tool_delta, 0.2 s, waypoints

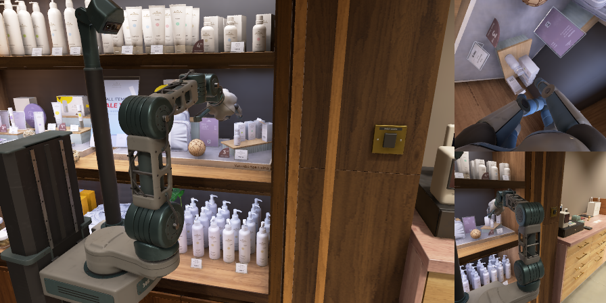R 14 230 1193, 32 51 80, 19 -86 47, 0, tips 0 23 145, 25 0 168, 0 33 167, -25 0 168. Camera 421, -1 30 95, 100 2 0

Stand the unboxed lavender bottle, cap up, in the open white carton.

R500504503500500500500t500503498i499500500m500497500r501500500
